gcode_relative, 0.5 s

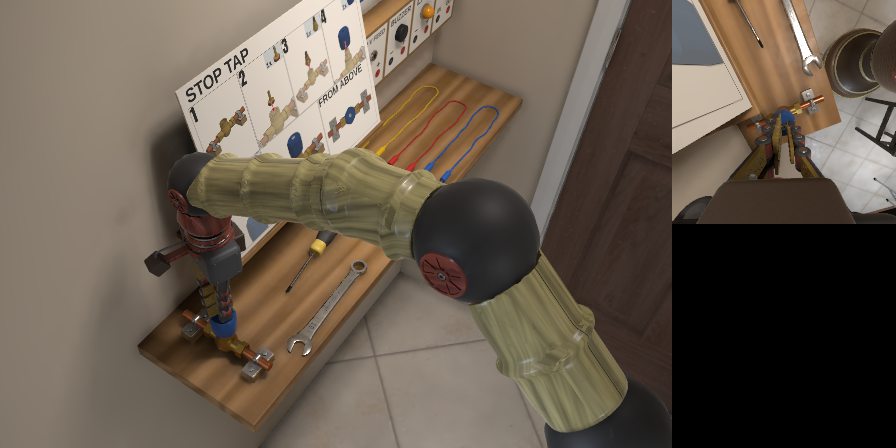R 595 -180 118, 0 -2 -100, -84 54 -1, 8. Camera 206 371 1040, 23 -63 -74, -93 -37 3

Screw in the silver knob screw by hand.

G91 G1 X0.5 Y0.4 Z-0.2 A0.7 B-0.6 C-53.9 S17.0
